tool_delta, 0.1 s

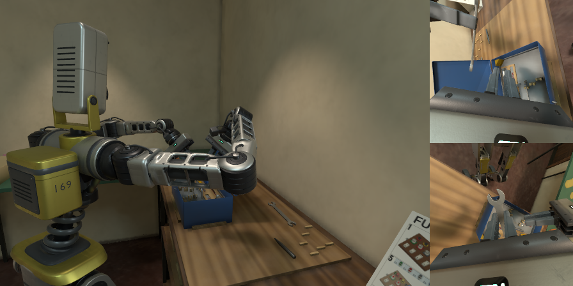R -21 271 850, -54 84 10, -71 -51 48, 13. L -81 306 952, 61 70 -37, -70 70 14, 13. Base. Camera 549, 0 22 98, 100 -2 0

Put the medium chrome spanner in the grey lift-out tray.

R481515538487502487488 L500501500500500500500 B500500500
